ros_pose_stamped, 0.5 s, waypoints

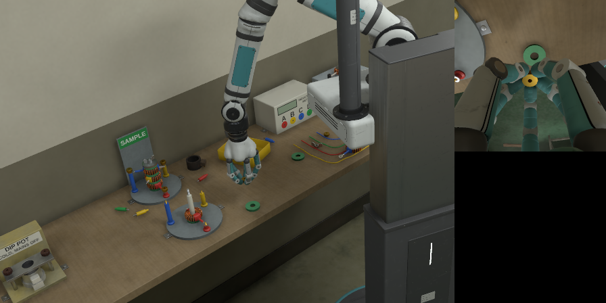R 230 421 112, 1 0 -100, -76 -65 0, 18, tips 0 -16 147, 15 -5 146, 10 13 147, -10 14 146, -16 -5 146. Base. Camera -1180 730 1078, 84 -16 -51, -27 -95 -14
pose: {position: {x: 0.2296, y: 0.4208, z: 0.1123}, orientation: {x: 0.909, y: -0.417, z: 0.004, w: 0.000}}
gripper: {position: 0.0175}
thumb: {thumb_x: 0.0000, thumb_y: -0.0163, thumb_z: 0.1467}
index: {index_x: 0.0150, index_y: -0.0052, index_z: 0.1461}
middle: {middle_x: 0.0096, middle_y: 0.0132, middle_z: 0.1465}
ring: {ring_x: -0.0102, ring_y: 0.0144, ring_z: 0.1464}
little: {little_x: -0.0164, little_y: -0.0050, little_z: 0.1461}
base: {forward: 0.0000, left: 0.0000, turn_left: 0.000}

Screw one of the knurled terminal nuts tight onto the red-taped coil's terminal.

pose: {position: {x: 0.1717, y: 0.5520, z: 0.0946}, orientation: {x: 0.970, y: -0.243, z: 0.003, w: 0.001}}
gripper: {position: 0.0028}
thumb: {thumb_x: 0.0000, thumb_y: -0.0101, thumb_z: 0.1436}
index: {index_x: 0.0080, index_y: -0.0033, index_z: 0.1425}
middle: {middle_x: 0.0042, middle_y: 0.0062, middle_z: 0.1427}
ring: {ring_x: -0.0050, ring_y: 0.0084, ring_z: 0.1425}
little: {little_x: -0.0094, little_y: -0.0033, little_z: 0.1428}
base: {forward: -0.0001, left: -0.0001, turn_left: 0.000}
